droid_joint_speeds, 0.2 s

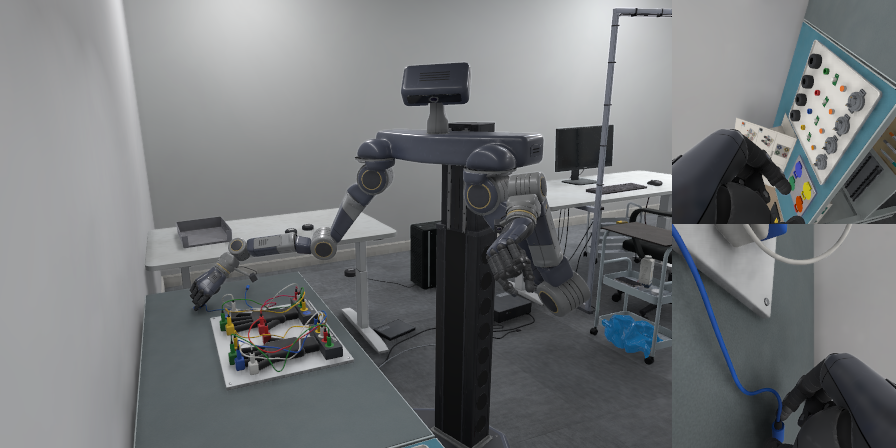R joints 57 42 -19 43 55 -49 -109, 556 -602 776, 35 -48 -81, 83 56 3, 8, tips 15 30 124, 15 63 125, 6 43 74, -10 41 66, -22 39 60. L joints 96 44 -39 136 51 -104 -41, 321 446 1075, 20 61 -77, -95 31 0, 11, tips 15 -28 124, 15 -66 126, 6 -43 74, -10 -40 66, -22 -39 60. Torso joints 580. Base. Camera 1158 919 1451, -61 -76 -25, -77 63 -4

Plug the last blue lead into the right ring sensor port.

[0.00, 0.00, 0.00, 0.00, 0.00, 0.00, 0.00, 0.99, 0.001, 0.027, -0.002, 0.002, -0.029, -0.002, 0.000, 0.000, 0.000, 0.000, 0.000, 0.000, 0.000, 0.000, 0.000, 0.00, 0.00, 0.00, 0.00, 0.00, 0.00, 0.00, 0.88, 0.000, 0.000, 0.000, 0.000, 0.000, 0.000, 0.000, 0.000, 0.000, 0.000, 0.000, 0.000, 0.000, 0.000, 0.000, 0.000, 0.000, 0.000, 0.00]
